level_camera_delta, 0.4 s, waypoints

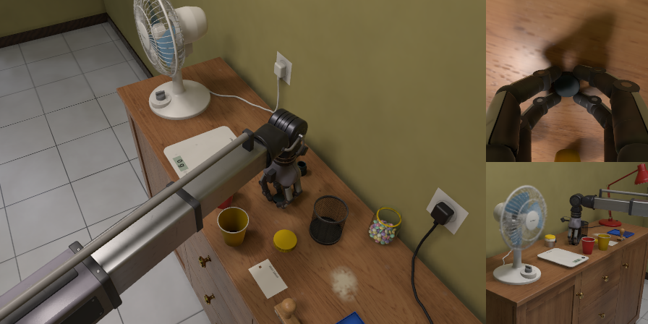R 101 854 682, 0 100 0, 72 0 -69, 12, tips 19 -13 147, 18 15 146, -18 15 146, -18 -15 146. Camera 868, 0 73 69, 100 0 0

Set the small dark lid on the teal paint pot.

R500500500500500500488t500507497i500490496m500491496r500511496
